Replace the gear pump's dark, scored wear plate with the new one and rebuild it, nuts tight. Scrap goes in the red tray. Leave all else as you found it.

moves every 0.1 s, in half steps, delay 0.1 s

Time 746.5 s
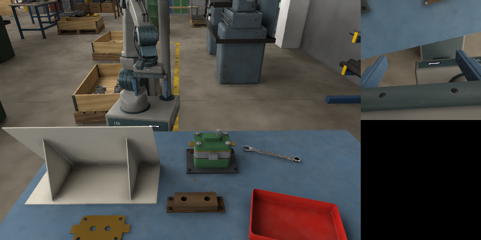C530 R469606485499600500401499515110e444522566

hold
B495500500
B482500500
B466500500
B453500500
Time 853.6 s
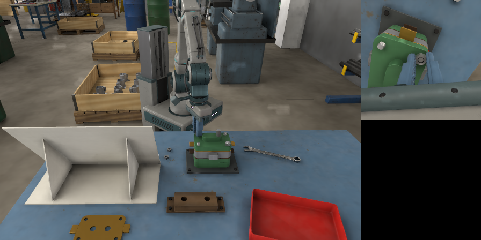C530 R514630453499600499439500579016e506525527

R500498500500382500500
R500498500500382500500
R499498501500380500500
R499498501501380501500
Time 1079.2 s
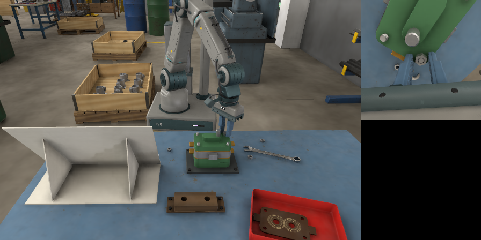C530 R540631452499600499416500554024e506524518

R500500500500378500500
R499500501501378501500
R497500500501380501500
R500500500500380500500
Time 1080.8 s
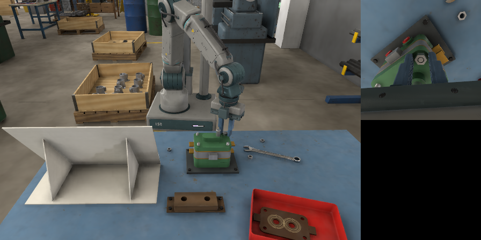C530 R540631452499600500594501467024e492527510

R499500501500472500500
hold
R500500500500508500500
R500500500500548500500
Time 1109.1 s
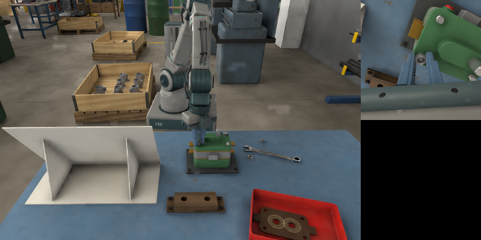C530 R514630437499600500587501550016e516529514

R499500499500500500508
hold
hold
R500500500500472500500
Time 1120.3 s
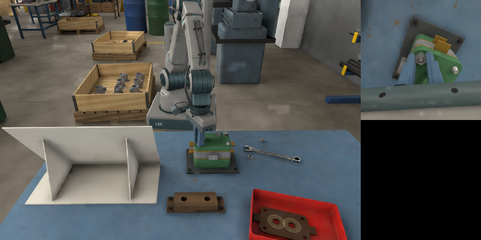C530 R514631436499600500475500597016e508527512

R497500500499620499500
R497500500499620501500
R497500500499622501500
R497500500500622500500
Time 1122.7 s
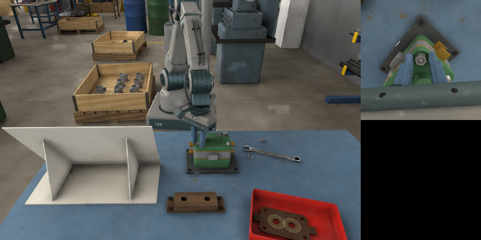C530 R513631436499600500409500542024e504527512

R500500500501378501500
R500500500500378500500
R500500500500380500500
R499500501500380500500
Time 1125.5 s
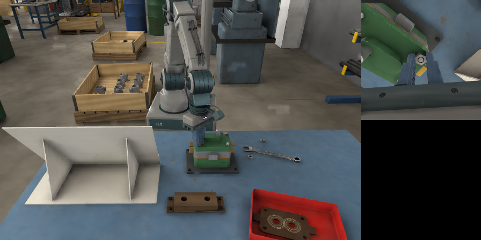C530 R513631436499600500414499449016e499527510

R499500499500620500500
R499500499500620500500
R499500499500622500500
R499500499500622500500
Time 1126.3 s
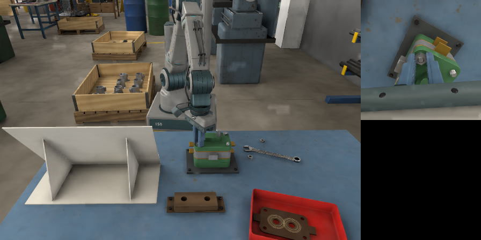C530 R514631436499600500464500593016e507527512

R497500500499622499500e529504507
R497500500499622501500
R497500500499620501500
R497500500500620500500
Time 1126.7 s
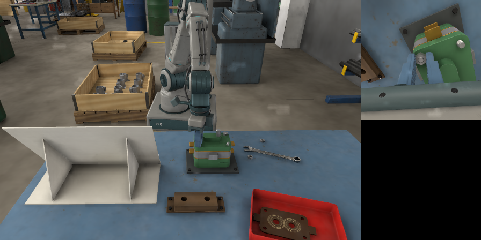C530 R514631436499600500557501582016e513528513

R497500500500614500500
R497498500500574500500
R497498500499530501500
hold
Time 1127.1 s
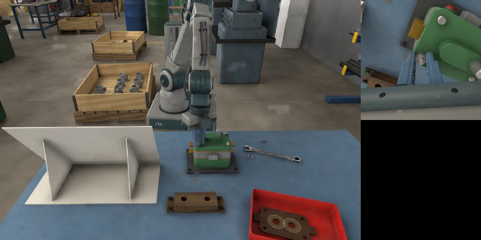C530 R514631436499600500586501550016e516529514

hold
R497498500500500500510
R497498500500500500508
R500500500500494500500
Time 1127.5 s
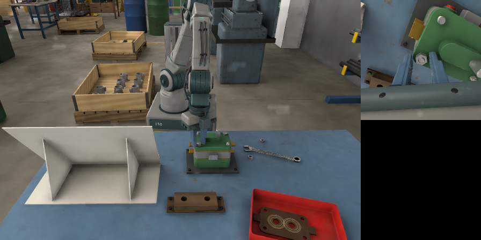C530 R513631436499600499587501550024e516529514

R501502499501462501500
R500500500501426501500
R500500500500406500500
R499500501500404500500
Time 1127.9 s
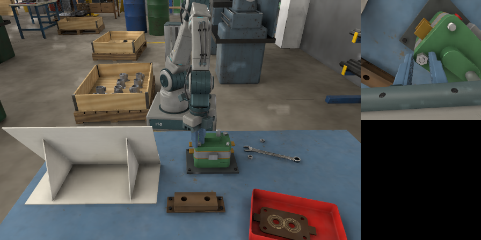C530 R513631436499600500557501582024e513528513

R500500500500404500500
R500500500500410500476
R500500500500442500500
R500498500500478500500
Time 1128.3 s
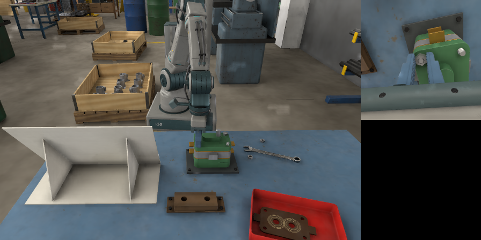C530 R513631436499600500500500600016e510527512

hold
R500498500500506500500
R500498500500528500500
R500498500500550500500
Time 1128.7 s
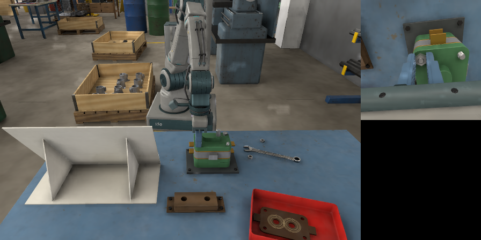C530 R513631437499600500512500599016e510528513

R500498500500542500500
hold
hold
hold
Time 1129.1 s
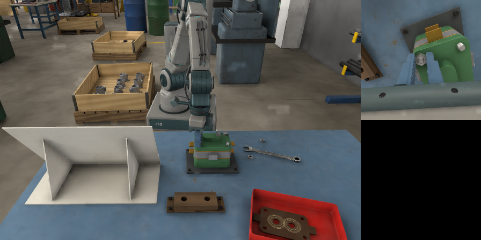C530 R513631437499600500524500597017e511528513

hold
hold
R499498499
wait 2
R499496499499502499510
R499496499499502499509
R500498500500502500500
hold
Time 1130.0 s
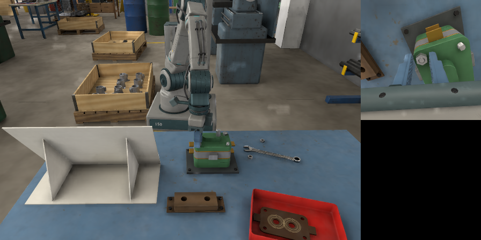C530 R513631436499600500525501597026e511528513

hold
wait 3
R500502500
hold
hold
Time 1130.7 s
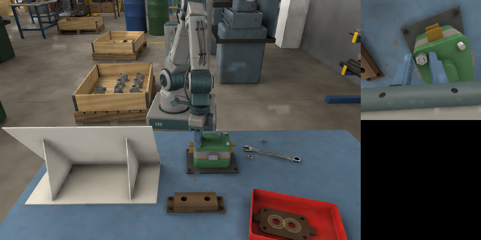C530 R513631436499600500525500597026e511528513

hold
R500474500
R504448501500496500500
R522436506500478500500
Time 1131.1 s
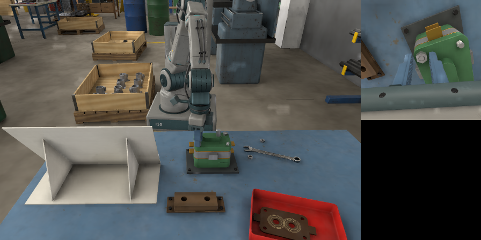C530 R514626436499600500524501597026e510527515

R546442512500456500500
R575458519500428500500
R596476525500404500500
R608498527501392501500
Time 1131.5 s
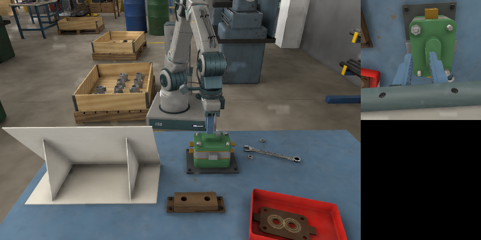C530 R528617440499600499477501597026e510525520

R609514526501392501500
R605530524501394499500
R600540526501398499500
R595554523500404500500
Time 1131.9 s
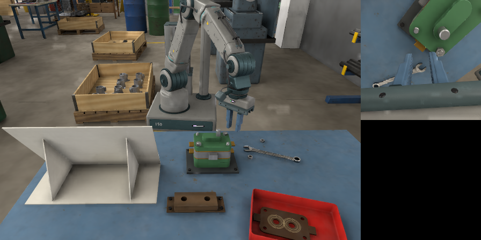C530 R550622445499600500416499554026e515527517

R588566522500412500500
R569582516500430500500
R549592512501450499500
R526584507501472499500
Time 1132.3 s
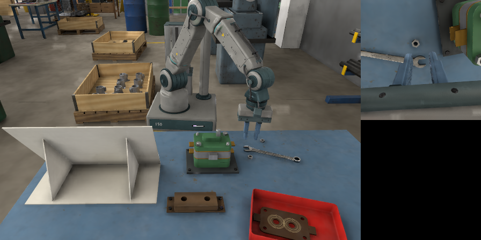C530 R565638448499600500400499504026e523533509

R509564502499488499500
R501534501
hold
hold
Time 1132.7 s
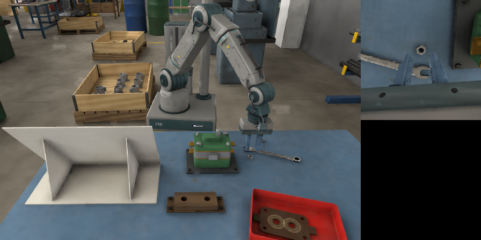C530 R566647448499600499400499499026e525536506

hold
hold
hold
R499498499
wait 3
R499516501
R499532501
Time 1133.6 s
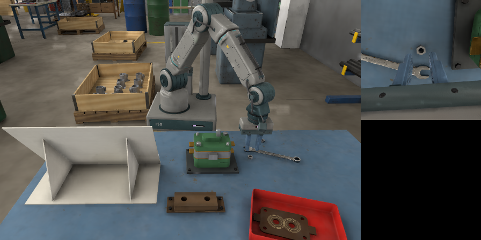C530 R566648448499600499400499499026e525536506

R499540501
R499536501
R499530501
R500522500
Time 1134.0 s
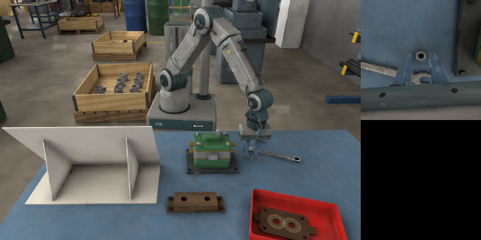C530 R566655449499600499400499499026e528539503

R500512500
hold
hold
R500498500500500500474
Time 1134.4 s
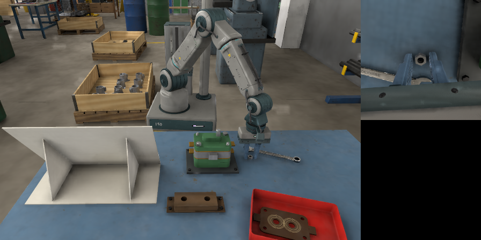C530 R566657449499600499400499499026e528540502

hold
hold
hold
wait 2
R499474501500498500500
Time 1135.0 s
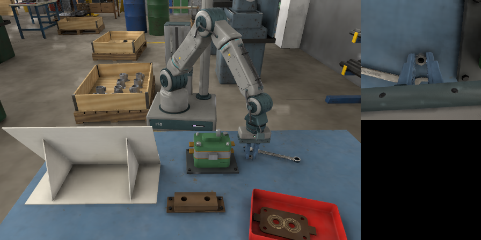C530 R566657449499600499400499499016e528540503

R493446505500492500500
R480420517500468500500
R463412529501440501500
R448416534501412501500
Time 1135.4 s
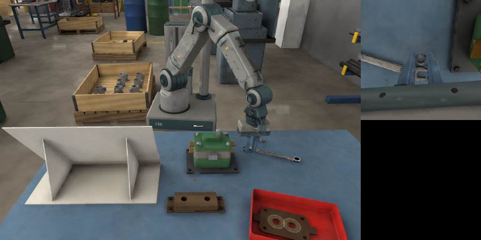C530 R562642452499600499403499477016e520532509

R438428536501396501500
R432442533501390501500
R431452529501388501500
R432462519501388501500
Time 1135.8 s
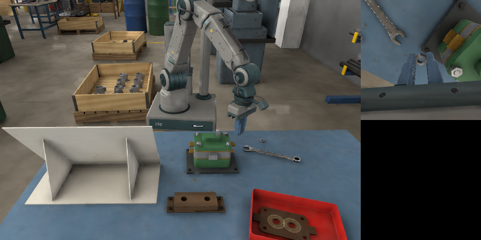C530 R551630458499600499438499421016e506524520

R431468511503388500500
R431472505503386500500
R429474498500386500500
R430478491500386500500
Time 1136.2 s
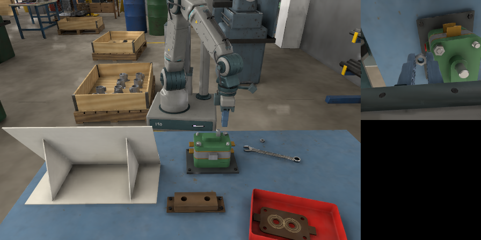C530 R534623460499600500525500403016e498521527

R430482482500388500500
R429488474500388500500
R430494470500390500500
R440504471499404501500
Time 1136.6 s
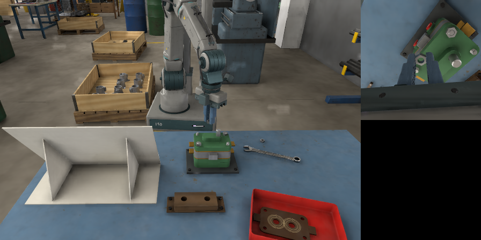C530 R520620456499600500587500450016e494520528

R455510473499426501500
R475508483500458500500e501502490
hold
hold
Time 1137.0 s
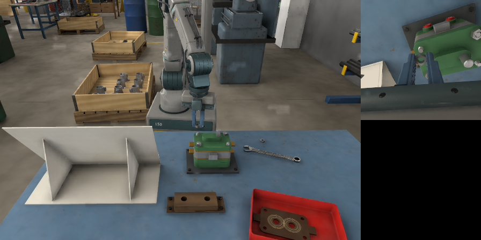C530 R513622452499600500599501483016e493520526

hold
R500518503
R502534504
R503538503
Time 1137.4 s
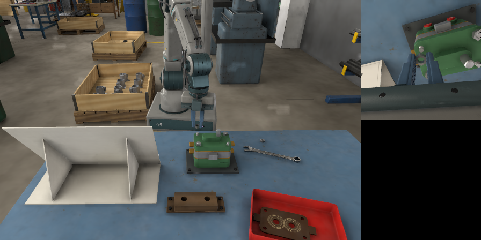C530 R513625452499600500598501483016e493521525

R500530500
R500516500
hold
hold
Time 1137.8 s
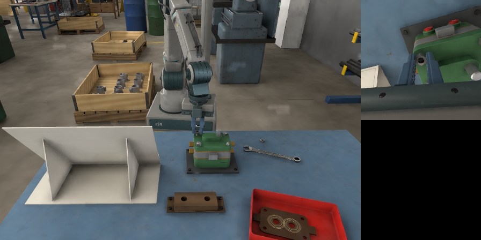C530 R514629453499600500598501483016e493521523

R499502499500546500500
R499502499499594501500
R499502499499616501500
R499502499500618500500
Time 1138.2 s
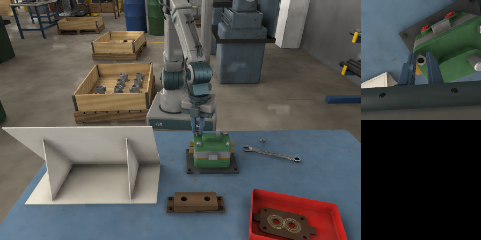C530 R514629453499600500583501444016e494521523

R499502499500618500500
R499502499500620500500
R499502499500620500500
R499502499500618500500
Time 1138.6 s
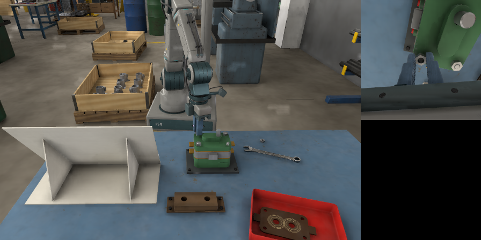C530 R514629452499600500513500401016e496521523

R497502500500618500500
R497502500499618501500
R496502499500618500500
R497502500500620500500
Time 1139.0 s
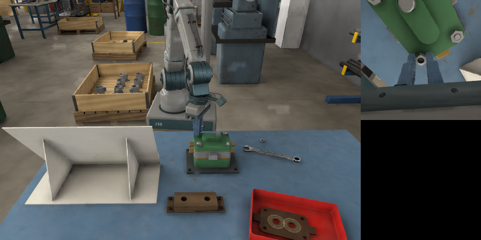C530 R514629452499600500435499424016e498521524

R497502500500620500500
R497502500500618500500
R496502502500618500500
R496502502500620500500
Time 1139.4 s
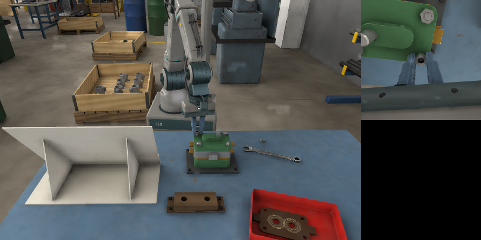C530 R514629452499600500400499498016e499521524

R496502502500620500500
R496502502500618500500
R496502502500618500500
R499502501500618500500
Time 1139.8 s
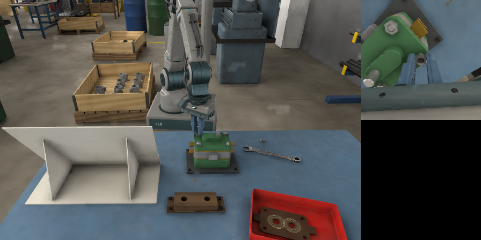C530 R514629452500600499440500580016e501521525

R499500501500618500500
R499500501500620500500
R499498501500618500500
R499496501500618500500
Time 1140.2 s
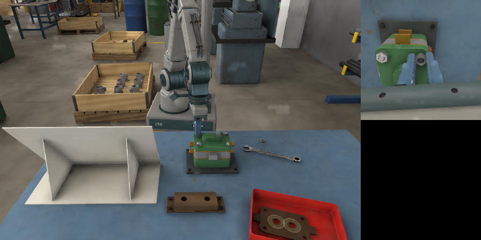C530 R513629452499600499510501599016e503522525

R499496501500618500500
R500494500500610500500e516500506
R500494500500570500500
hold
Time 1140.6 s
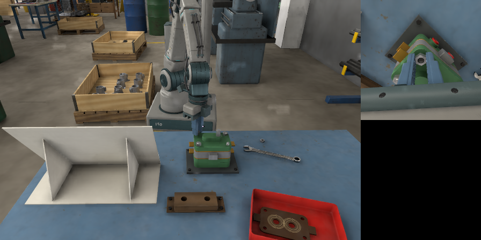C530 R514629453499600500578501563016e505522526

hold
hold
R499494499500500500510
R499494499500500500508
